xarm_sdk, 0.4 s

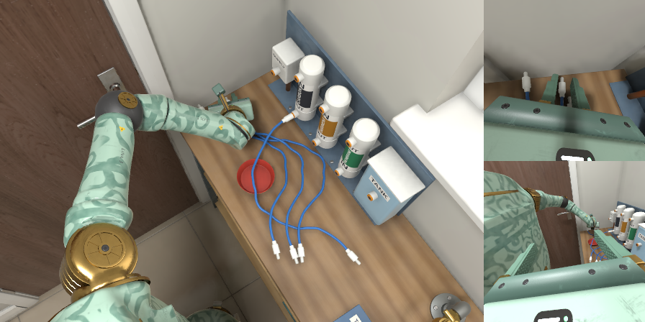R 309 -88 366, -21 98 -7, 98 21 3, 110. L 433 637 48, 20 78 -60, 97 -24 0, 25. Base. Camera 248 21 1103, 12 37 -92, 90 -43 -6
right.set_servo_cartesian([309.5, -88.2, 366.4, 158.6, -85.7, 123.4])
right.set_gripper_position(850)
left.set_servo_cartesian([433.1, 637.3, 47.9, 179.6, -53.4, 76.2])
left.set_gripper_position(193)
base.move(0.0, 0.0, 0.0)

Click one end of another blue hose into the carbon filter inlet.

right.set_servo_cartesian([309.9, -88.2, 366.3, 158.6, -85.7, 123.4])
left.set_servo_cartesian([433.6, 638.6, 31.4, 179.7, -53.4, 82.6])
left.set_gripper_position(153)
